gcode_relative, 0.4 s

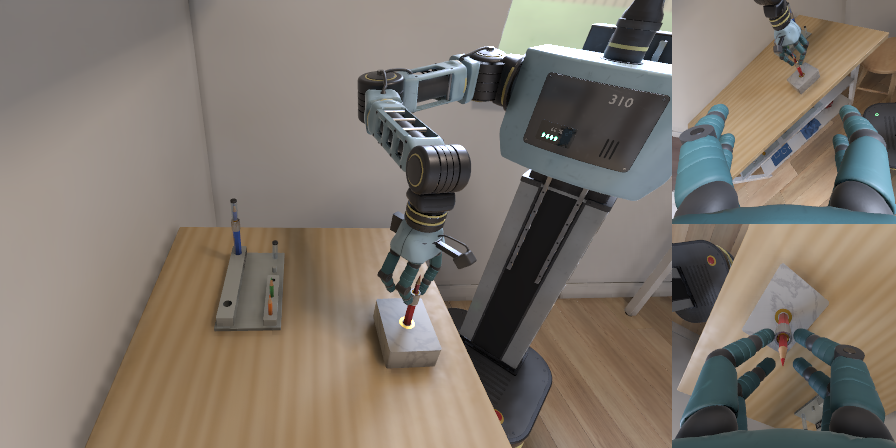R 515 -96 123, 0 0 -100, 100 -9 0, 19, tips 19 -17 131, 19 18 131, -19 18 131, -19 -18 131. L 407 238 319, 42 -70 -57, -88 -19 -43, 112, tips 19 66 131, 19 -66 131, -19 -66 131, -19 66 131. Base. Camera 957 97 551, -64 -52 -56, -67 74 8

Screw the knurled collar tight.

T1 G91 G1 X0.2 Y-0.3 Z-0.3 A0.0 B0.0 C0.6 S15.0
T1 M100 (thumb) -0.5 -2.0 0.1
T1 M100 (index) 0.0 0.1 0.1
T1 M100 (middle) 0.0 -3.8 0.0
T1 M100 (ring) 0.0 4.6 0.0
